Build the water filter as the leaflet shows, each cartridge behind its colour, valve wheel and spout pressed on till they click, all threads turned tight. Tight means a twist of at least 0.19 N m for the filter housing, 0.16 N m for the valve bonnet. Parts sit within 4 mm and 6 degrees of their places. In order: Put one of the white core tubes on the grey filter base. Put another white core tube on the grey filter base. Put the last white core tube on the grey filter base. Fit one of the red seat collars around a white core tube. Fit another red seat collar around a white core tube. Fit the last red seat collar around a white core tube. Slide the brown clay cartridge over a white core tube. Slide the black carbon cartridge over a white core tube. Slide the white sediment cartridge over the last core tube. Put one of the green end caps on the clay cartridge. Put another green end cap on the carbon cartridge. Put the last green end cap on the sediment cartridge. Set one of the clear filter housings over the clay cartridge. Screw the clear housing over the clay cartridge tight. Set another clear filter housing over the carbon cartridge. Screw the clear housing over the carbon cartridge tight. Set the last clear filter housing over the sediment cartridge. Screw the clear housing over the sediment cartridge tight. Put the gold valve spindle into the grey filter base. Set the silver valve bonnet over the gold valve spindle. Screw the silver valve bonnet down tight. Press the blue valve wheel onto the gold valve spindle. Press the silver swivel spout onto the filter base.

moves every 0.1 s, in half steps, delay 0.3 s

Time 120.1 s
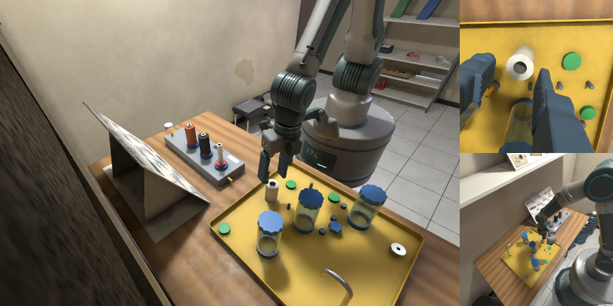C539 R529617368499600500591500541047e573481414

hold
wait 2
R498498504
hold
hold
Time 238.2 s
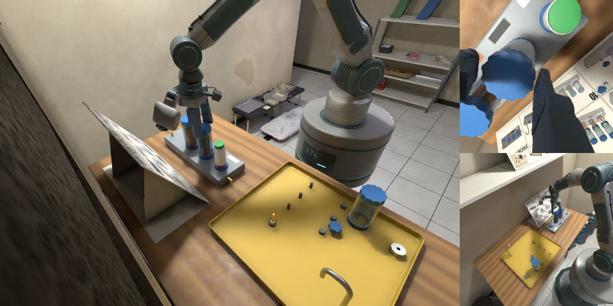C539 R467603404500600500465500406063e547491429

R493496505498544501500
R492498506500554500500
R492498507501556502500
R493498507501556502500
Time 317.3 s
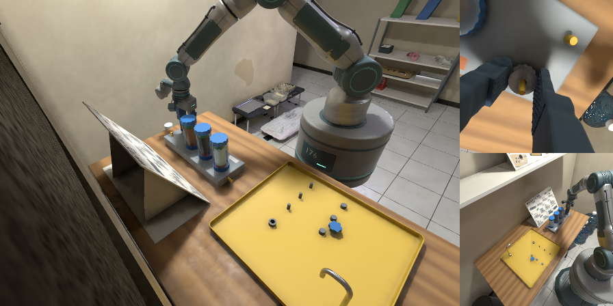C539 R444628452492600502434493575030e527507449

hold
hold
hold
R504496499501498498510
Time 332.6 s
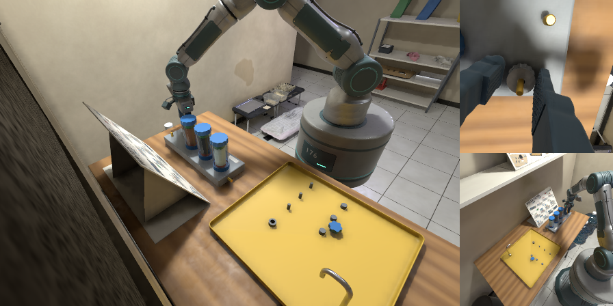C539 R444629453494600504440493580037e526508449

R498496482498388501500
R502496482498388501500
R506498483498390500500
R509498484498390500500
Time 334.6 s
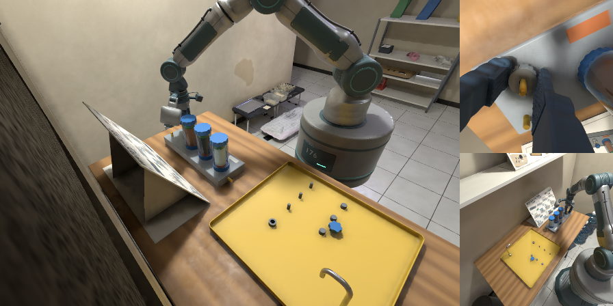C539 R448629446504600493500493400029e524510449

R496496500502548500500
R492496501502578500500
R491496504500598500500
R489496506501608502500
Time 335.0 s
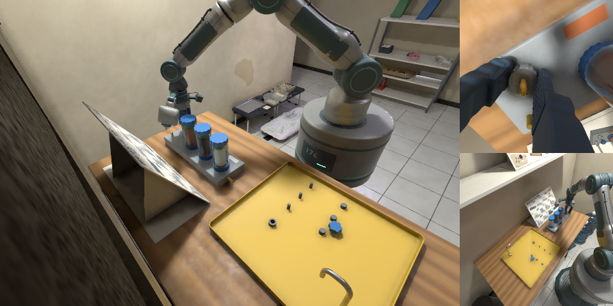C539 R447629446503600492483493402029e524510449

R491496508503610501500
R494496511503610500500
R495496514502610501500
R498496514502612501500
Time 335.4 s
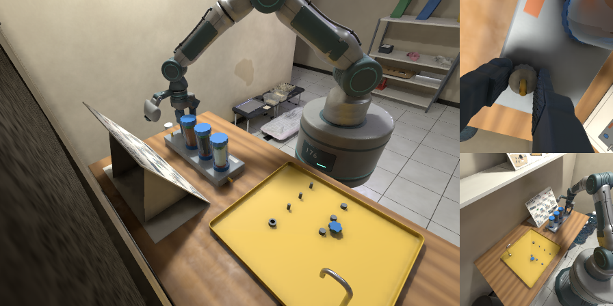C539 R444629447497600492421493439029e525509450

R501496515502612500500
R503496514502610500500
R506496513502610500500
R509496514502610499500
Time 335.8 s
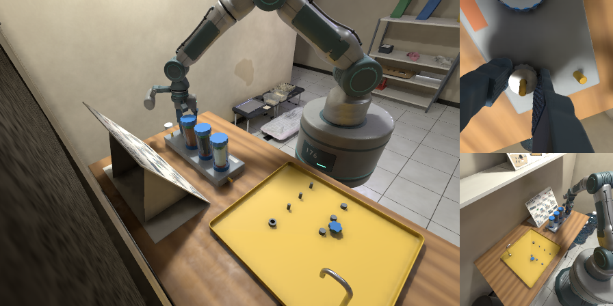C539 R443629450493600497401493515029e526508450

R512496511500608500500
R513496507500590500500
R509496504501566498500
R506496501501536498500
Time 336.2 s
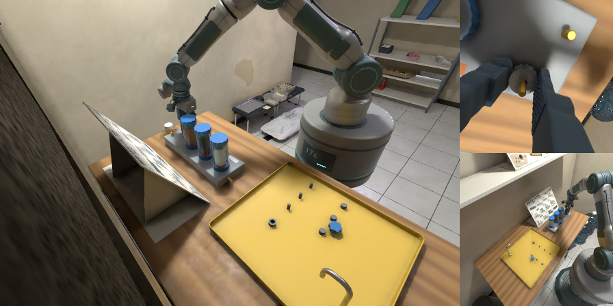C539 R445629452493600503441493581029e527507449

hold
R503496499500502500500
hold
R502496501500500500510
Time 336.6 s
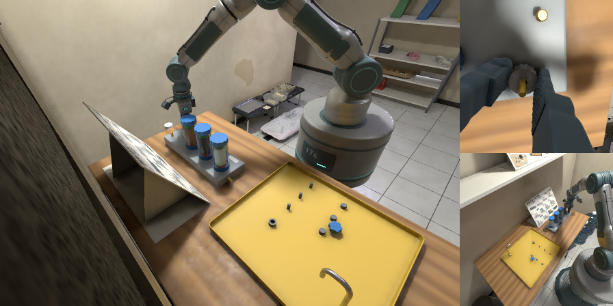C539 R446629453495600505469493595029e526507449

R502496501500500500509
R501496503500496500500
R497496501500476500500
R496496501500452500500
R493496495500424500500
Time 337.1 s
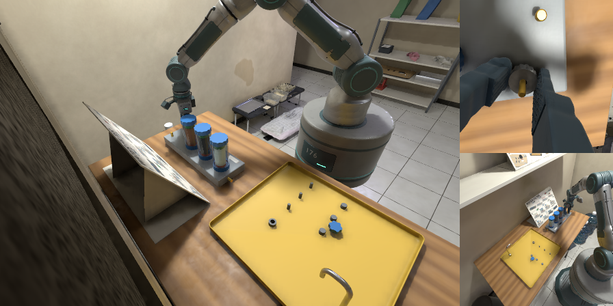C539 R446629453495600505468493595038e526507449

R491496491499402502500
R492498487499392502500
R495498483499390501500
R498498482500388500500
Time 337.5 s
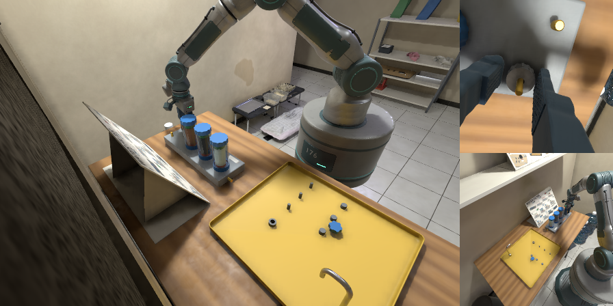C539 R444629452493600502426493567038e526508449

R502496482500388500500
R505496481498390500500
R509498482498390500500
R512498485498390500500
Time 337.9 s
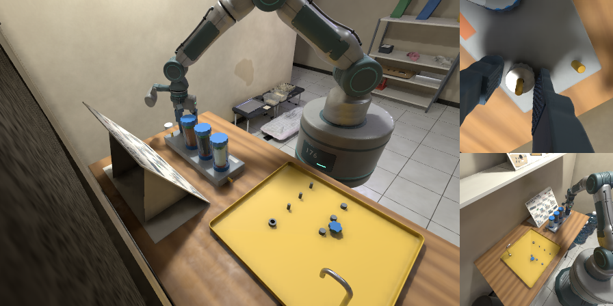C539 R443629449494600496400494493038e525509449

R515496487498388499500
R517496491497390500500
R520496493498394501500
R519498496500410500500
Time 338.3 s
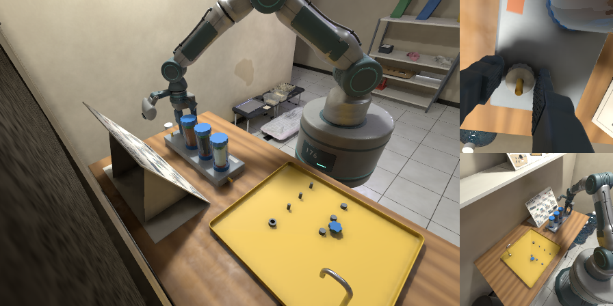C539 R444629446499600492436493424038e524510449

R512496498500434500500
R506498501500464498500
hold
hold
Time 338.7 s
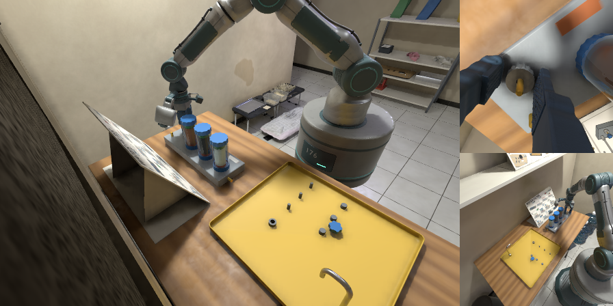C539 R447629445503600493495493400038e524510448

hold
R502496502500500502481
R502496504
R504496504
R504496502500504500500
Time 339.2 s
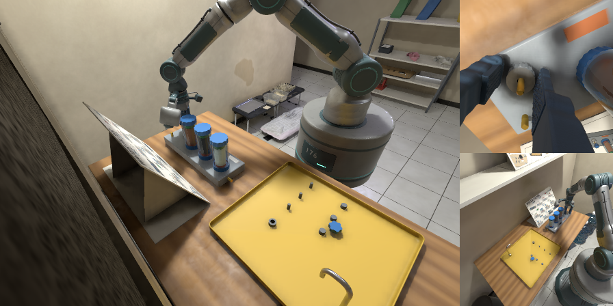C539 R448629445504600493500493400038e524510449

R500496502500524500500
R498496500500548500500
R494498502500578500500
R491498504502600500500
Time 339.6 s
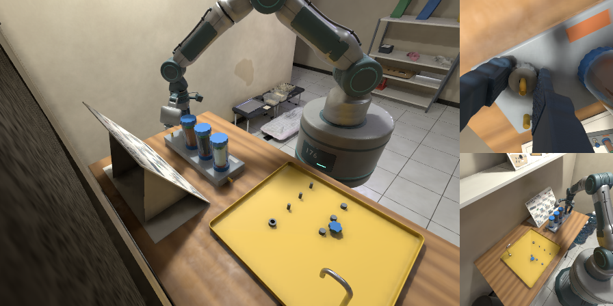C539 R447629446503600492498493400030e524510449

R492498507502610499500
R492498509500612500500
R494496511500612500500
R496496512503612500500
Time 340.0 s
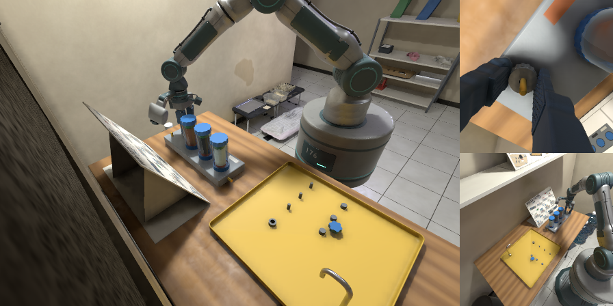C539 R445629446499600492443493418030e525509450

R500496513503610499500
R503496513502610500500
R505496514502610500500
R508496513502610500500
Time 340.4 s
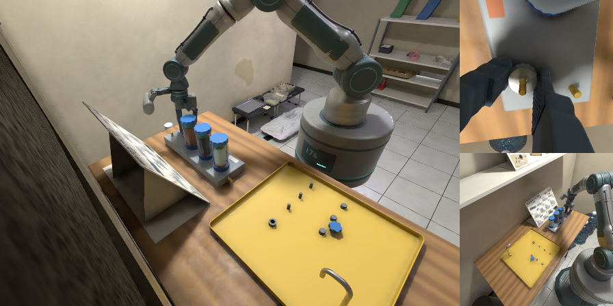C539 R443629449494600495401493485030e526508450

R511496511500610500500
R513496509500608500500
R511496506501590499500
R509496504501566498500
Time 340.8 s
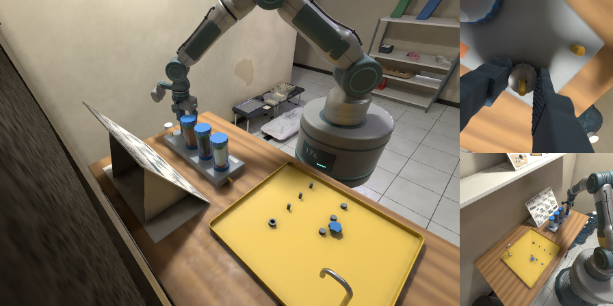C539 R444629452492600501420493560030e527507449

R506496501500536500500
R503496499500514500500
hold
hold
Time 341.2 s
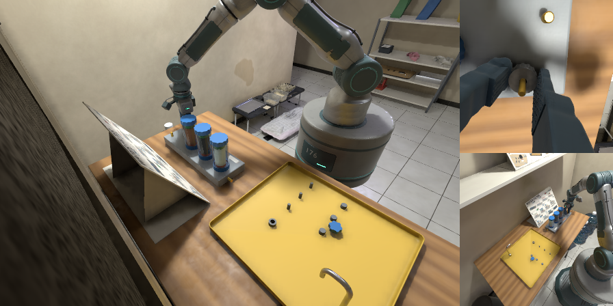C539 R446629453495600505467493594030e527507449

R502496501500498500510
R500496500500496500508
R497496501500478500500
R496496501500454500500
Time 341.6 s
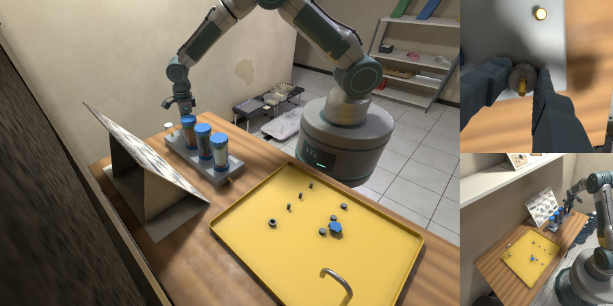C539 R446629453495600505469493595030e526507449

R493498497499424502500
R491498491499404502500
R493498485500394500500
R495496483500392500500
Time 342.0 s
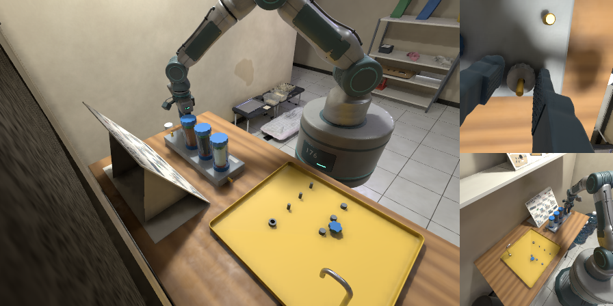C539 R444629453493600503441493581038e526508449

R498496482498392501500
R502496482498392501500
R505498485498392500500
R508498484498392500500
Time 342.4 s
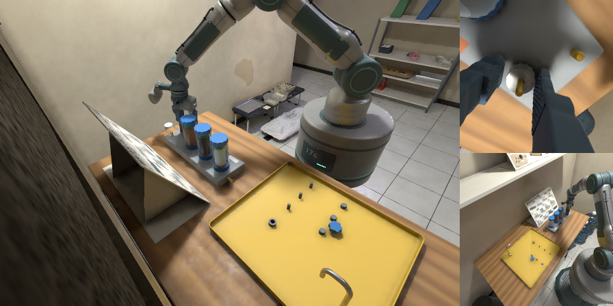C539 R443629450493600498402493517038e526508449

R511498486498392500500
R514496487500392500500
R515496489500392500500
R519496490497396500500
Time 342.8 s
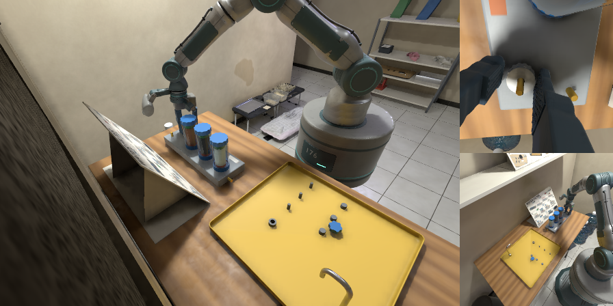C539 R444629447497600493419493442038e525510449

R516496495497414499500
R513496499500436500500
R508496500500464500500
hold
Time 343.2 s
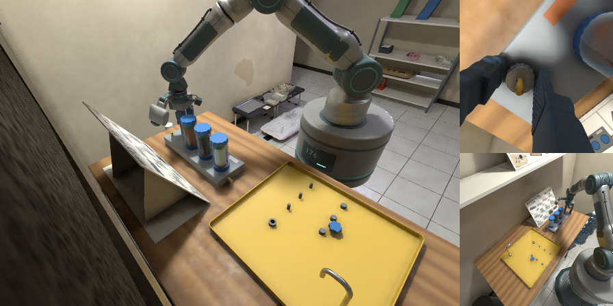C539 R447629445502600492477493403038e524510449

hold
R502498500
R502498500500500500481
R502498504
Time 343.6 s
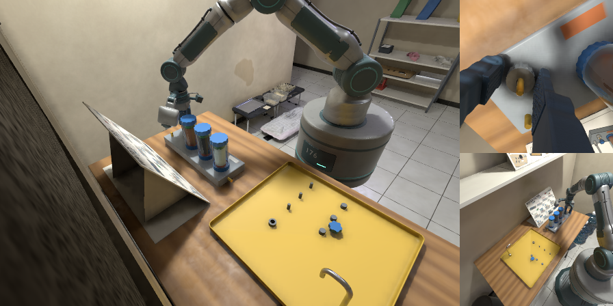C539 R447629445503600492493493401038e524510449

R502496506
hold
R502496502500504500500
R500496500502524500500
R496496500502550500500
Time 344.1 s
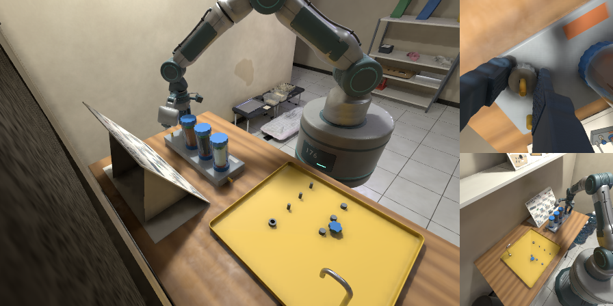C539 R447629446503600492493492401029e524510449

R492496503500580500500
R491496504501602502500
R491496509503612501500
R493496510503614500500
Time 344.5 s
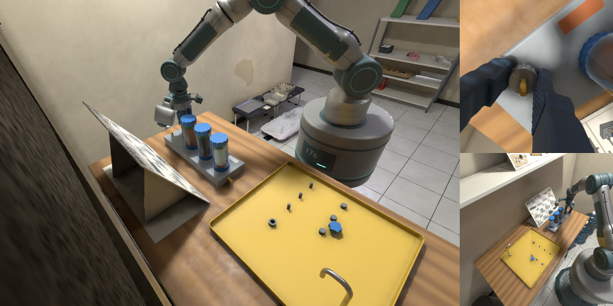C539 R446629446502600492469493405029e524510449

R495496512503614500500
R496496514502612501500
R501496515500612500500
R504496515502614498500
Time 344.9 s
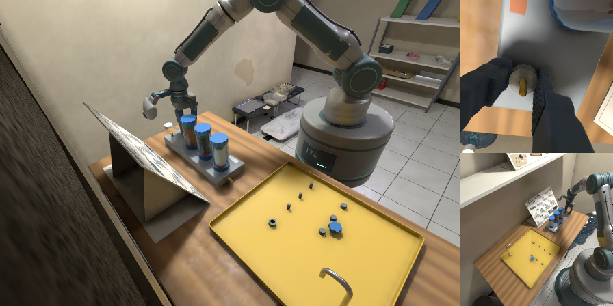C539 R444629448495600493410493457029e525509450

R507496516502614498500
R510496514502610499500
R510496511500592500500
R508496506500568500500
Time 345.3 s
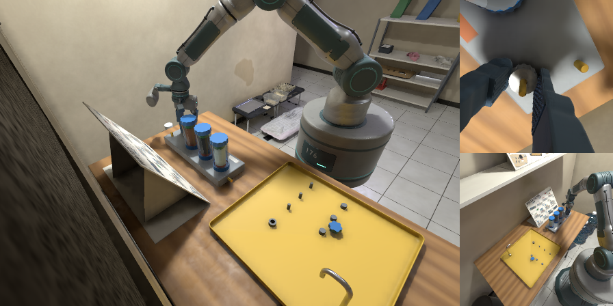C539 R444629451492600499407493536029e526508449

R506496503500538500500
hold
hold
R503496499500502500500
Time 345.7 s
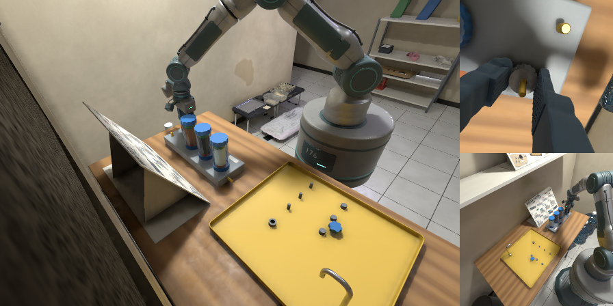C539 R445629453493600503443493582029e527507449

hold
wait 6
R504494500500510500500
R504494500500518500500
R504496500500514500500
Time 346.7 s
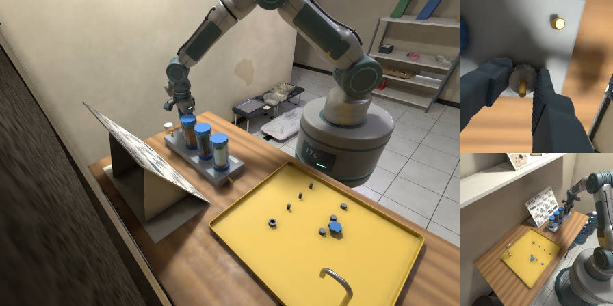C539 R445629453493600503445493583029e526507449

hold
hold
R503496499500502500510
R503496499500502500509
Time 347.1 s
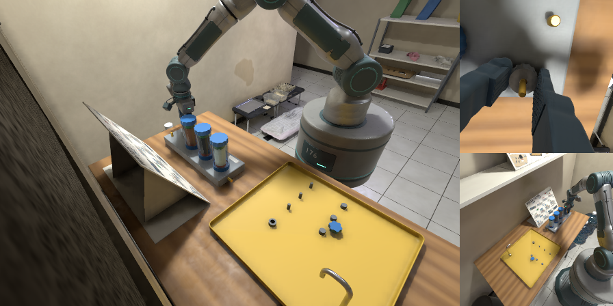C539 R445629453494600504451493587029e526507449

hold
hold
hold
hold
R502496501500500500505
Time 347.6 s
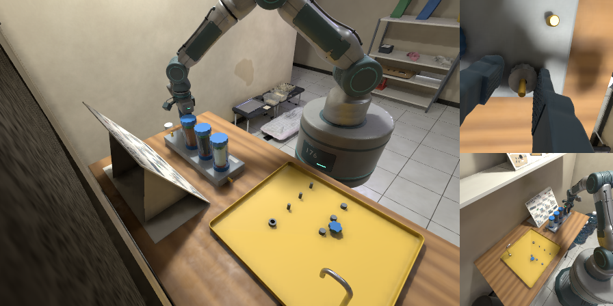C539 R445629453494600504452493588038e526507449

R500492504
R500476504
R503460504
R504446500
R503438499
R503424499
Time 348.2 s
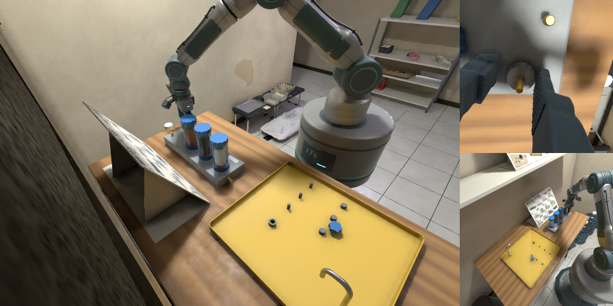C539 R445625453494600504452493587043e528506449

R505412498500498500500
R513402489500490500500
R525400475500482500500
R546416455501468498500
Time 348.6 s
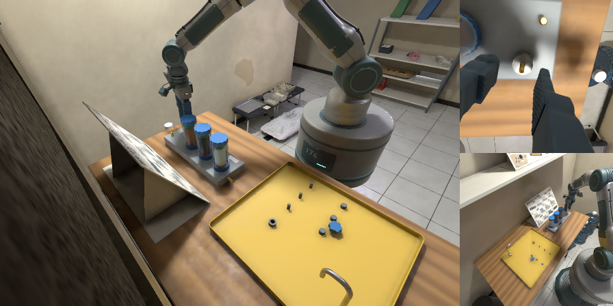C539 R445610453494600504452493587043e533500449

R565440437501454498500
R573466424501446498500
R578484419500442500500
R581498417499440499500
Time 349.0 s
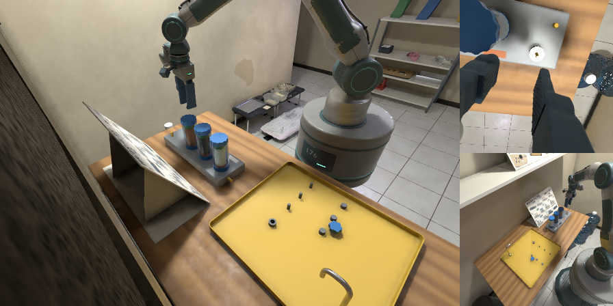C539 R453593445493600503434493575043e545490445

R582504417499440498500
R582508418499440498500
R581510418499440498500
R580510418499440498500
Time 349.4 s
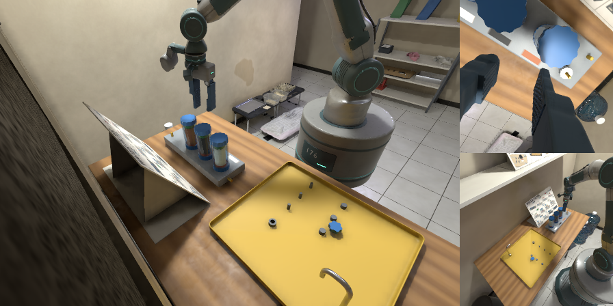C539 R469592428492600501409493540043e558482440

R580512417500440498500
R582512417500440498500
R581514419498440500500
R580516419498442500500
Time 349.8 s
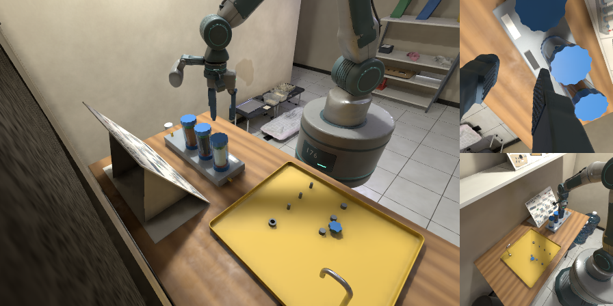C539 R486595411493600498400493497043e567479436

R581516418498442500500
R581516418499442497500
R580516418499440497500
R581518418498440499500
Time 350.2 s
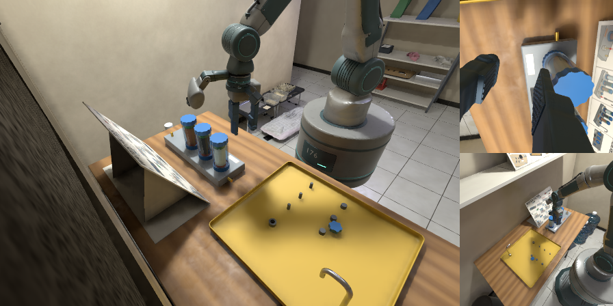C539 R502598394494600496410493456043e574477431

R579520417498440499500
R581520420499442499500
R579520419499442498500
R579518419497442499500
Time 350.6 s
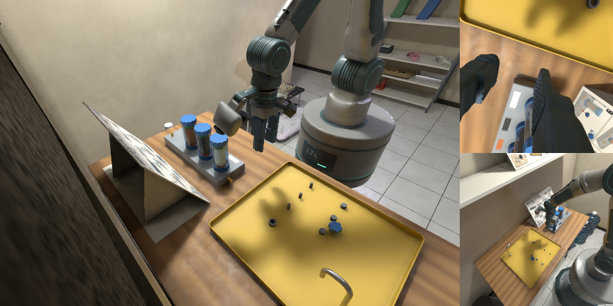C539 R519602377496600495438494422043e578476426

R579520418497442499500
R580522419497440499500
R579522418499440498500
R578524419500442498500
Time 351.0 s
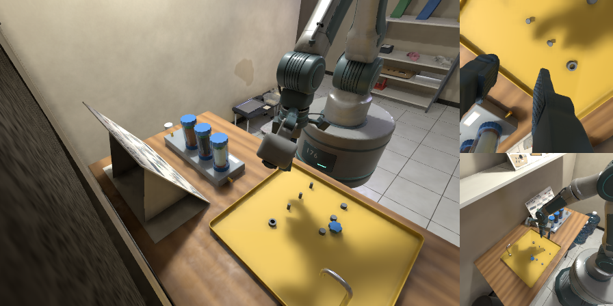C539 R535607360498600494475494403043e581478418

R577530421498444498500
R573540424498446498500
R568550430498448500500
R554562444496460499500
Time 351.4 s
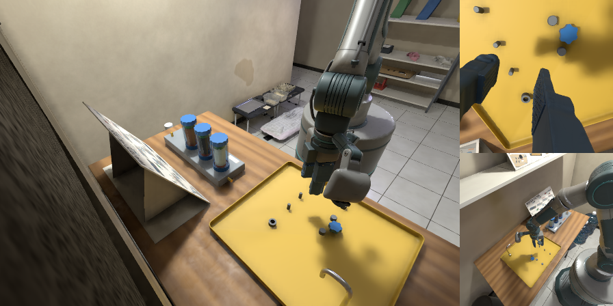C539 R551612344501600494517494402043e583481407

R537566463496472499500
R518554480496484498500
R509536491498494499500
R503516499
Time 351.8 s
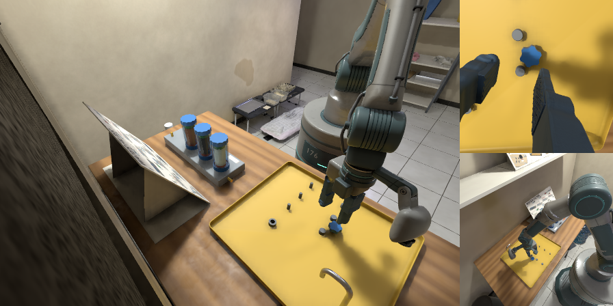C539 R563625332503600495546494411043e584488394

hold
hold
hold
hold
